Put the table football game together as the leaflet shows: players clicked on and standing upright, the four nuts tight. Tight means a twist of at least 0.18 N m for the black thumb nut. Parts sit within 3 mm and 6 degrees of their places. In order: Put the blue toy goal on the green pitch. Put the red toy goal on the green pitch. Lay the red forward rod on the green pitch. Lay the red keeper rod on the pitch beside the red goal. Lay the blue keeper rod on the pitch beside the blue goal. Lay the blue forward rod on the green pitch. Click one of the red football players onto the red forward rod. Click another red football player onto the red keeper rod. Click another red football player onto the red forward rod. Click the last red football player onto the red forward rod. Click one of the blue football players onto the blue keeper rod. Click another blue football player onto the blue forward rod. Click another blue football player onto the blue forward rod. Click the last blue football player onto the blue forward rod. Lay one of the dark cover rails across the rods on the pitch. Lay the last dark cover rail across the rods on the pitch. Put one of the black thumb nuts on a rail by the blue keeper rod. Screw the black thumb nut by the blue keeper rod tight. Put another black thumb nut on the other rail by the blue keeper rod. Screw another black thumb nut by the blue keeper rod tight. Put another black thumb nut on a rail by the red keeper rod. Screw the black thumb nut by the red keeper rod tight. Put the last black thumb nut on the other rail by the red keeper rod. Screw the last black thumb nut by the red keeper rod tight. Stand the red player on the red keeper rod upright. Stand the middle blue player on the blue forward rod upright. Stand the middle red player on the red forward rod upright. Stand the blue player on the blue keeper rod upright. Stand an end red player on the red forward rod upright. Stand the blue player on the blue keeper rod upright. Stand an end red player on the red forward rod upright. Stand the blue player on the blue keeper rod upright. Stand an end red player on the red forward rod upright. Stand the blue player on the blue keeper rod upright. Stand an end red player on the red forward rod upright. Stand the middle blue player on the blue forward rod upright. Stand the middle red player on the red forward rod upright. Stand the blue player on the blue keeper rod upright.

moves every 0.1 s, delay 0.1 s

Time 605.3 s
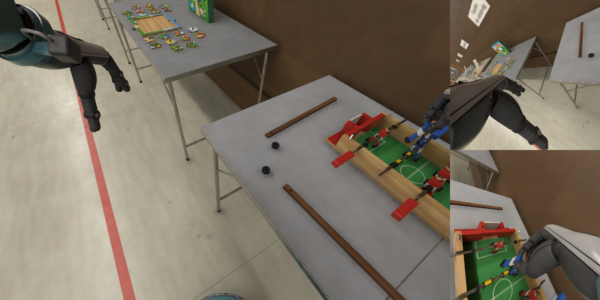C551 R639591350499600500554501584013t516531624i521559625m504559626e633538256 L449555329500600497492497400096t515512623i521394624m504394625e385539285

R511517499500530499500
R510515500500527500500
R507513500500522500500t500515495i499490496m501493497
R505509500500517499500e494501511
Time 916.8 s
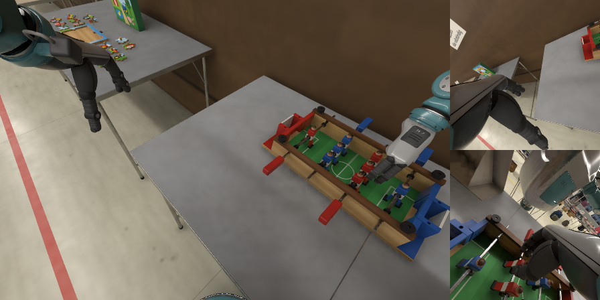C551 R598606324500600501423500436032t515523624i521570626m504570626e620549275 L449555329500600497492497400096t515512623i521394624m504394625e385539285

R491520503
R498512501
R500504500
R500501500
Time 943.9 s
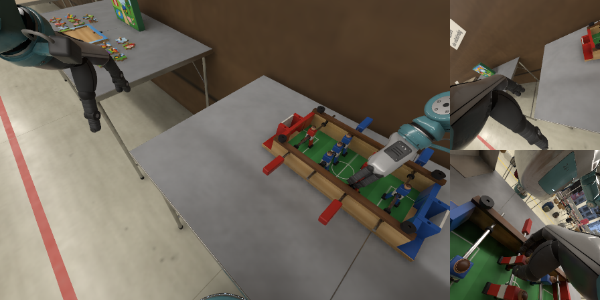C551 R594613324493599512414500449032t515523625i521570626m504570625e625552266 L449555329500600497492497400096t515512623i521394624m504394625e385539285

R500478500
R500470502500507500500
R498471506499519500500
R497479510498530500500e509489488
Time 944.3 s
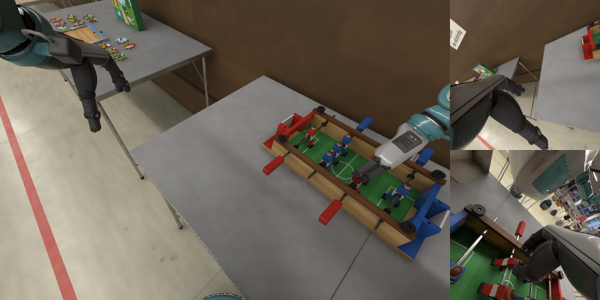C551 R594601326496599513406500465032t515523625i521570626m504570625e628549263 L449555329500600497492497400096t515512623i521394624m504394625e385539285

R497488513498536500500e510490485
R497495513498538500500
R497498513498539500500
R497498514499539501500
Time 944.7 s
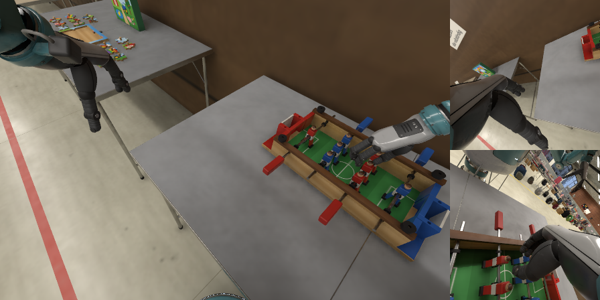C551 R593599331503599510402501520032t515523625i521570626m504570625e631546257 L449555329500600497492497400096t515512623i521394624m504394625e385539285

R497498513499539501500
R497499513498539501500
R497499514499539501500
R497499514499539502500
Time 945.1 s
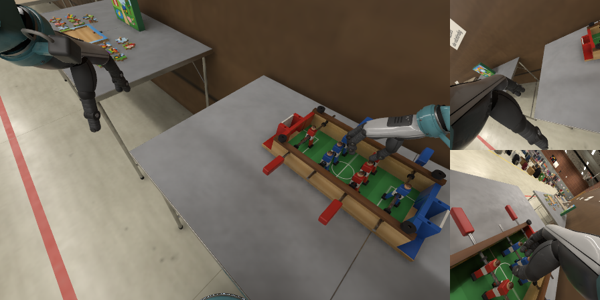C551 R592599336506600506424501565032t515523625i521570626m504570625e633544253 L449555329500600497492497400096t515512623i521394624m504394625e385539285

R497498513499539502500
R497498513499539502500e497498508
R497499514500540502500e495500512
R497499514500540502500
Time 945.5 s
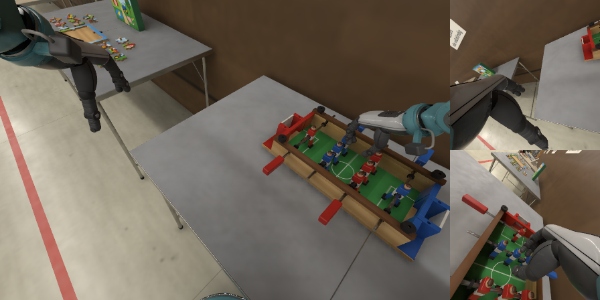C551 R591598342505600501471501596032t515523625i521570626m504570625e632544256 L449555329500600497492497400096t515512623i521394624m504394625e385539285

R497499514500539502500
R497498514500539502500
R498499513501540502500
R498502513501540501500
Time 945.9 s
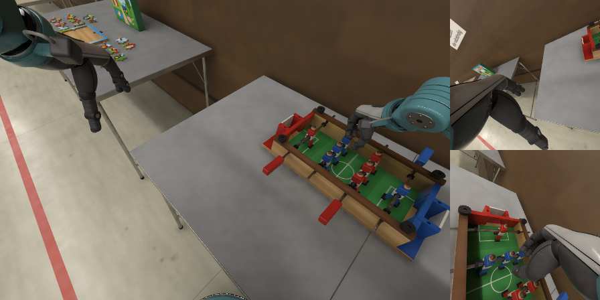C551 R589597347502600499528500596032t515523625i521570626m504570625e627547266 L449555329500600497492497400096t515512623i521394624m504394625e385539285

R498508513501539501500e476509532
R498517511501534501500
R498527508501527501500
R499532505500517500500
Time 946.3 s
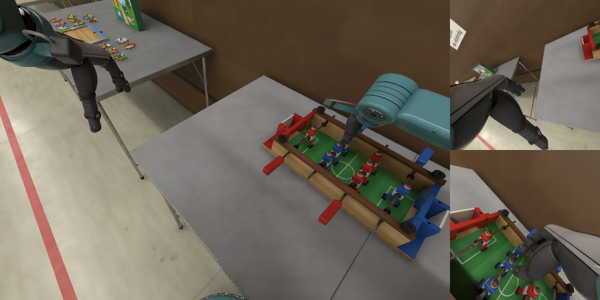C551 R588604352500600500570500572032t515523625i521570626m504570625e617553276 L449555329500600497492497400096t515512623i521394624m504394625e385539285

R500530503500509500500
R500521501
R499510500
R500502500
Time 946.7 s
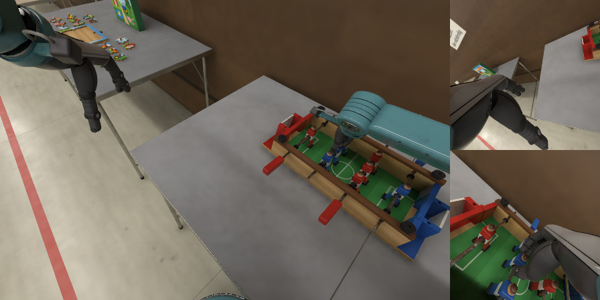C551 R588613353499600500575500566032t515523625i521570626m504570625e614557278 L449555329500600497492497400096t515512623i521394624m504394625e385539285

hold
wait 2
Rt500506500i500493500m500495500
hold
Rt500506499i500493499m500495500
